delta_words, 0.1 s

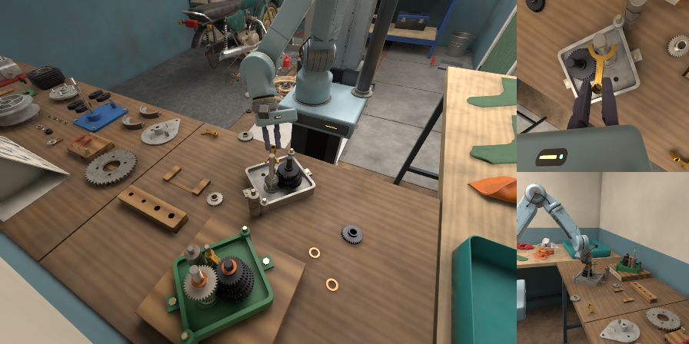R 18 410 490, 12 82 -56, -98 0 -20, 16. Base. Camera 538, -2 72 69, 100 3 0

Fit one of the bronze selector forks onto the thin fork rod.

R down 5 tipaway 0 close 16 B500500500
